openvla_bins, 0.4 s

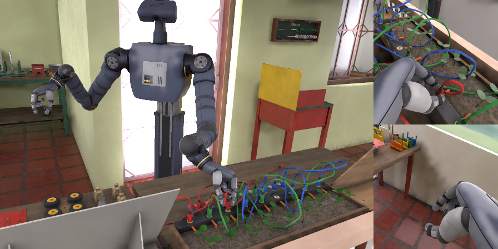R -646 -59 1321, 1 100 -7, -83 -3 -56, 15, tips 15 25 124, 15 68 126, 6 43 74, -10 40 66, -21 39 59. L 126 237 912, 6 89 -44, -99 0 -12, 1, tips 15 -35 125, 17 -58 126, 6 -45 64, -10 -43 57, -22 -41 52. Base. Camera 611, 4 -95 -32

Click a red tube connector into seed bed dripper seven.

128 128 128 128 128 128 40 128 128 128 128 128 128 128 128 128 128 128 128 128 128 128 129 132 131 129 130 123 0 129 122 125 129 135 124 128 128 128 128 128 128 128 127 127 128 128 128
